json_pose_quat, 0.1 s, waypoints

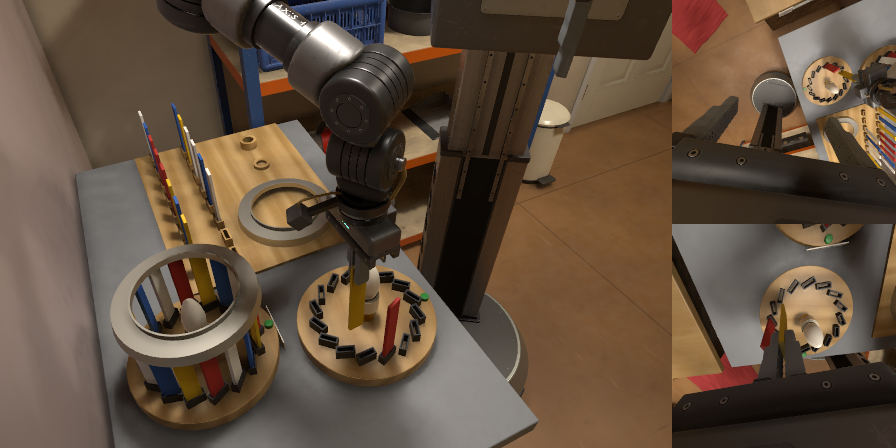R 488 -254 231, -1 -1 -100, -78 -63 1, 5. L 457 -1 546, 0 0 -100, 0 -100 0, 110. Base. Camera 954 -221 759, -72 -10 -68, -14 99 0
{"right": {"position": [0.488, -0.254, 0.231], "rotation": [0.004, 0.902, -0.431, -0.002], "gripper": 0.005}, "left": {"position": [0.457, -0.001, 0.546], "rotation": [0.001, -1.000, -0.001, 0.000], "gripper": 0.110}, "base": [0.000, 0.000, 0.000]}

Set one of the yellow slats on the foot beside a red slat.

{"right": {"position": [0.506, -0.232, 0.194], "rotation": [0.002, 0.889, -0.459, 0.002], "gripper": 0.000}, "left": {"position": [0.457, -0.001, 0.545]}}
